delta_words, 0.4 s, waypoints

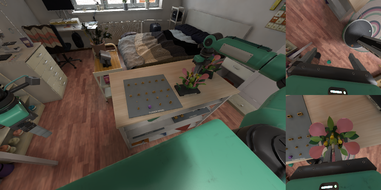R 391 414 575, -1 100 1, 97 0 23, 10. L -383 345 146, 0 100 -1, 82 0 -58, 110. Base. Camera 1449, 1 76 65, 100 -1 0

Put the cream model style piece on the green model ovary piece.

R down 10 tipaway 0 close 10 L right 0 B500500500
